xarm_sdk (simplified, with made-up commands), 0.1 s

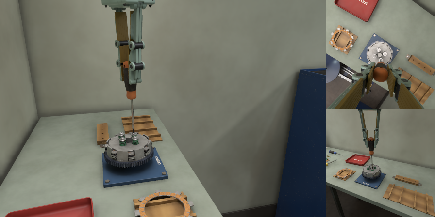R 795 -35 268, 1 0 -100, 90 -43 1, 31. Base. Camera 429 524 395, 42 -85 -32, -90 -44 0
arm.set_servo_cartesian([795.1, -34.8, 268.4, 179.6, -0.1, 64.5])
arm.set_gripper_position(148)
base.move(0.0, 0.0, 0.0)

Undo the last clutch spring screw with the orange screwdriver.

arm.set_servo_cartesian([793.4, -35.7, 266.4, 180.0, -0.1, 84.9])
arm.set_gripper_position(103)
